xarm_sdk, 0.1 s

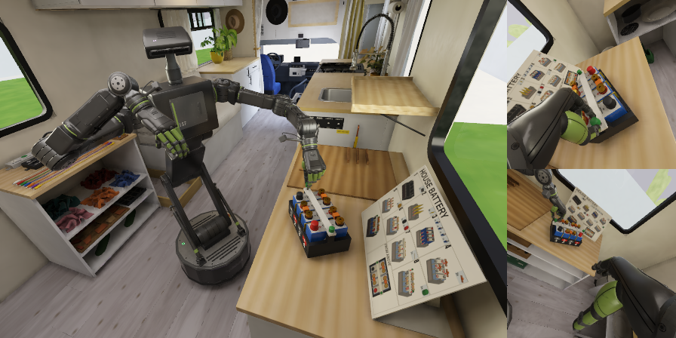R 380 -211 382, 0 -1 -100, 92 39 0, 96, tips 15 -12 123, 21 106 124, 4 106 125, -13 107 122, -28 104 102. L 632 192 148, 0 -2 -100, -85 53 -1, 5, tips 15 -31 124, 16 -58 126, 7 -45 63, -10 -43 56, -22 -42 51. Base. Camera 1065 -418 726, -65 51 -56, 65 76 -7
right.set_servo_cartesian([380.5, -211.3, 381.6, -180.0, 0.4, 113.0])
right.set_gripper_position(850)
right.move_thumb(15.0, -12.1, 123.1)
right.move_index(21.1, 105.7, 124.2)
right.move_middle(4.0, 106.3, 125.3)
right.move_ring(-12.5, 106.7, 121.6)
right.move_little(-28.1, 104.4, 102.2)
left.set_servo_cartesian([631.7, 192.4, 147.8, -179.5, -1.0, -121.8])
left.set_gripper_position(47)
left.move_thumb(15.3, -31.3, 124.1)
left.move_index(15.7, -58.1, 125.6)
left.move_middle(6.7, -45.0, 62.5)
left.move_ring(-10.2, -43.1, 55.9)
left.move_little(-21.9, -41.6, 51.1)
base.move(0.0, 0.0, 0.0)

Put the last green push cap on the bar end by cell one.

right.set_servo_cartesian([380.5, -211.1, 381.6, -180.0, 0.5, 113.0])
right.move_thumb(14.9, -12.0, 123.1)
left.set_servo_cartesian([632.0, 192.7, 145.1, -179.5, -1.0, -121.8])
left.set_gripper_position(0)
left.move_thumb(17.0, -46.4, 120.3)
left.move_index(18.0, -43.8, 120.5)
left.move_middle(6.7, -45.0, 62.4)
left.move_ring(-10.4, -43.4, 55.7)
left.move_little(-21.4, -41.6, 51.1)
base.move(-0.1, 0.0, 0.0)
